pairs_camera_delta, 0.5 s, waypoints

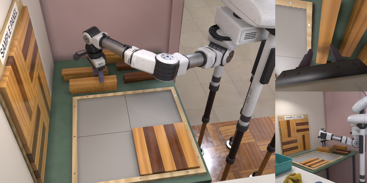R -187 -73 1413, 3 74 67, -49 -57 66, 57. Base. Camera 977, 0 -75 -67

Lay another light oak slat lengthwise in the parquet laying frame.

position x=-60 y=-69 z=+83 rotation rx=+0.1 ry=+14.1 rz=+15.5 | base forward=+0 left=+0 turn_left=+0.0
